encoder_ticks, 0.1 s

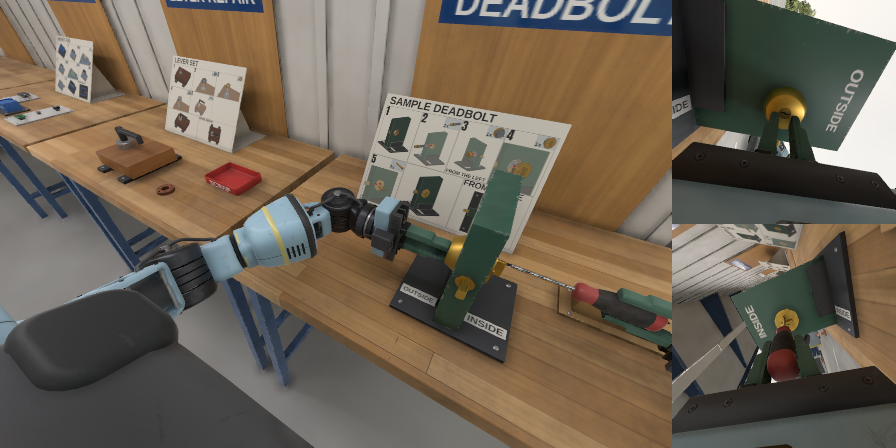R joints 61 24 -9 71 -65 88 25, 576 -190 140, 4 100 0, -15 1 -99, 29. L joints 72 33 -49 79 -40 59 7, 557 63 140, -2 -100 0, 0 0 100, 15. Torso joints 432. Base. Camera 173 44 491, 65 39 -65, 52 -86 0
2743,2321,1950,2853,1305,3048,2330,29,2868,2420,1487,2950,1593,2724,2128,15,432,0,0,2048

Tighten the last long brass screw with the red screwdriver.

2735,2299,1983,2850,1286,3064,1993,0,2868,2420,1487,2950,1593,2724,2128,15,432,0,0,2048
